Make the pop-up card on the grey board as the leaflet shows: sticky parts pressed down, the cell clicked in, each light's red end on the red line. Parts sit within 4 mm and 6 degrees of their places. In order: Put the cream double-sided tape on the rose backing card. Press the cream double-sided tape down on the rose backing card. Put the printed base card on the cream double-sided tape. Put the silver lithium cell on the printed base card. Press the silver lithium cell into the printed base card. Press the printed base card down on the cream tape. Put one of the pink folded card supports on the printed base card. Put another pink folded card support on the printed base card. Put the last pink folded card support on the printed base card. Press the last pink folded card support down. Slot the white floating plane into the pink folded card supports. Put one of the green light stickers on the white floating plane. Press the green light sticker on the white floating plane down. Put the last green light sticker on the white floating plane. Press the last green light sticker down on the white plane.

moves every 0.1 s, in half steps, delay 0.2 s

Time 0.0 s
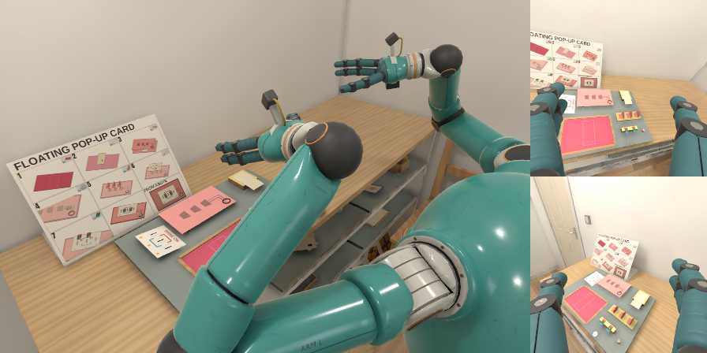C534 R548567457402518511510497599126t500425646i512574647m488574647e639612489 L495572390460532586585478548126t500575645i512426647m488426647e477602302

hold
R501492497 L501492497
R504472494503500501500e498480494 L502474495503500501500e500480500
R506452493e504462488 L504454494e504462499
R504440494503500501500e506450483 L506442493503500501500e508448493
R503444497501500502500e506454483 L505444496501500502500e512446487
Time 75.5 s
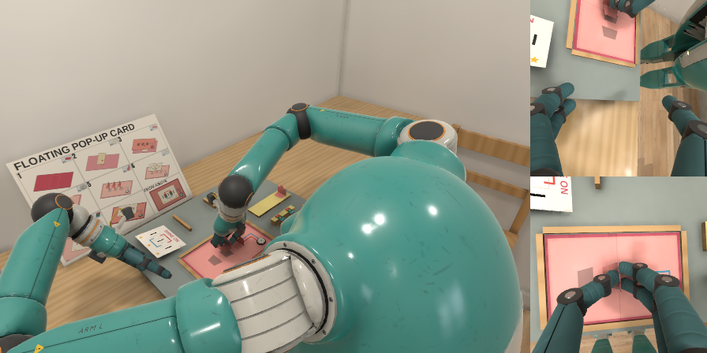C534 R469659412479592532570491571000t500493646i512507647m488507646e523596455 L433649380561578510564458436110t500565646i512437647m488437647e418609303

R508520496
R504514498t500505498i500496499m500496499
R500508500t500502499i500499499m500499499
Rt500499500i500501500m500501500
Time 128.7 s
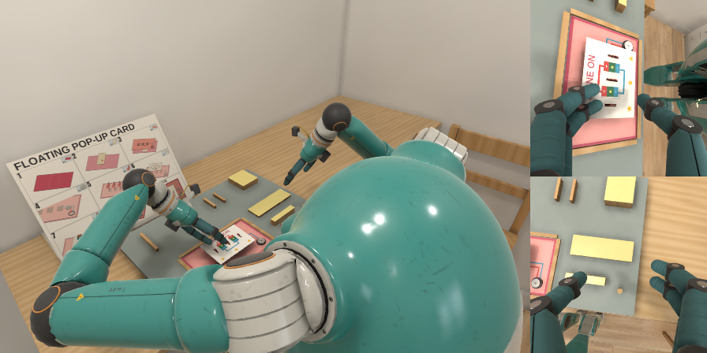C534 R519639461459587528557500582080t500451645i512548647m488548646e596639462 L462654407561579510564458436056t500537647i512463648m488466648e420616327

L431488435
L431488435
L433490439
L443492447
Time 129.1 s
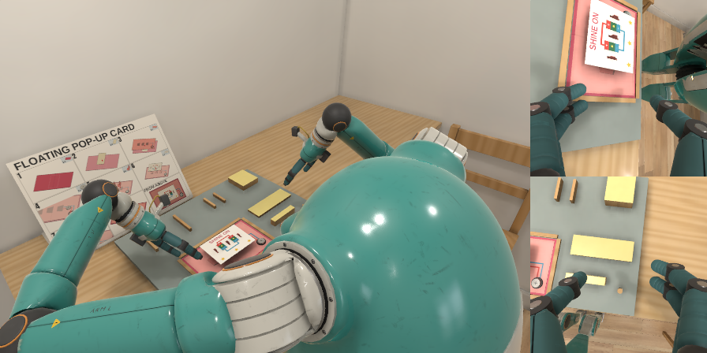C534 R519639461459587528557500582080t500451645i512548647m488548646e596639462 L447651393561579510564458436079t500549646i512452647m488453647e418612313

L454492458
L474496475
hold
L500500500
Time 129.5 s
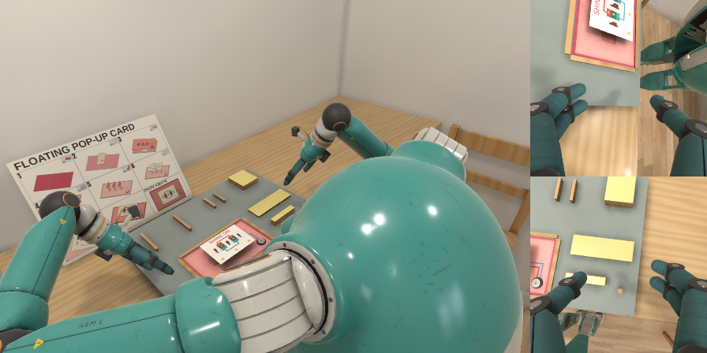C534 R519639461459587528557500582080t500451645i512548647m488548646e596639462 L434649381561579510564458436080t500549646i512452647m488453647e417608303

hold
hold
hold
hold
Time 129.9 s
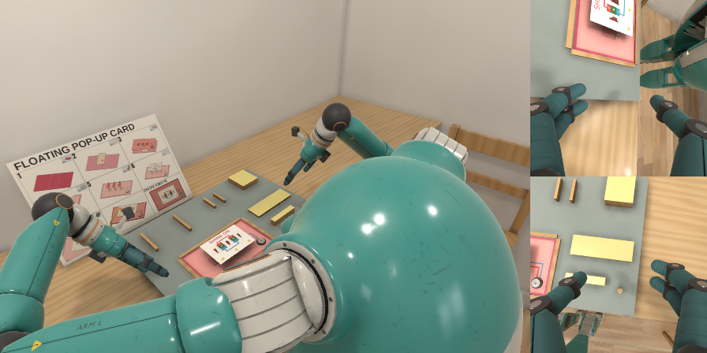C534 R519639461459587528557500582080t500451645i512548647m488548646e596639462 L433648380561579510564458436080t500549646i512452647m488453647e417607303

hold
hold
hold
hold
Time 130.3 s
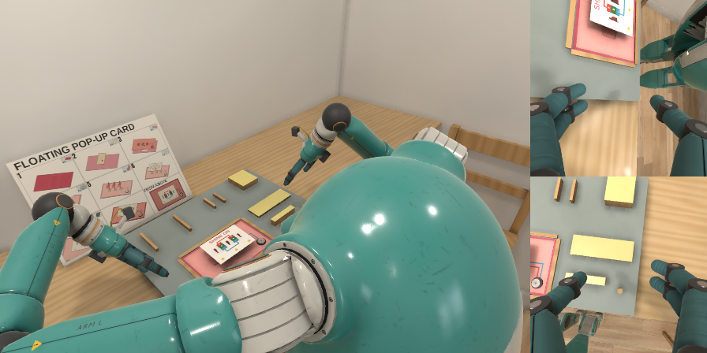C534 R519639461459587528557500582080t500451645i512548647m488548646e596639462 L433648380561579509564458436080t500549646i512452647m488453647e417607303

hold
hold
hold
hold
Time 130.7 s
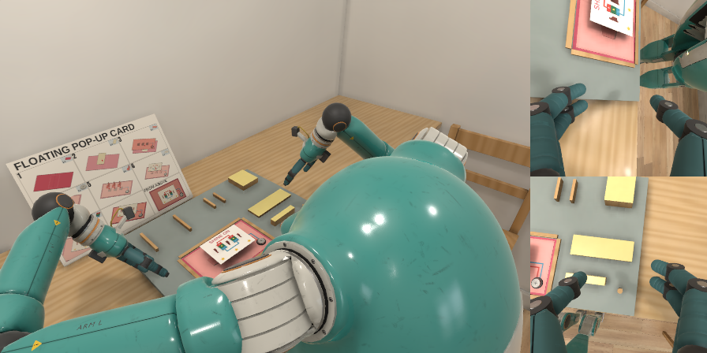C534 R519639461459587528557500582080t500451645i512548647m488548646e596639462 L433648380561579509564458436080t500549646i512452647m488453647e417607303

done
